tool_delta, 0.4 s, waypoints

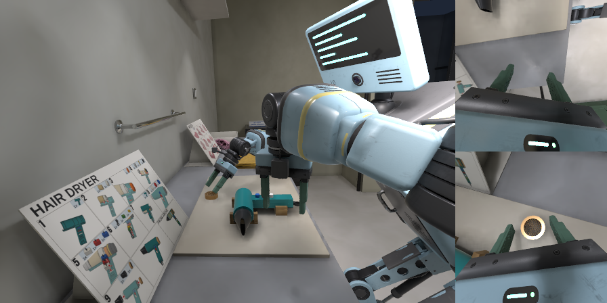R -85 366 901, -61 73 -29, -43 0 90, 72. L 112 239 465, 1 100 0, 90 0 -43, 68. Base. Camera 424, -1 23 97, 100 5 0

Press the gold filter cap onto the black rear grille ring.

R480499521501500499500 L500500500 B500500500
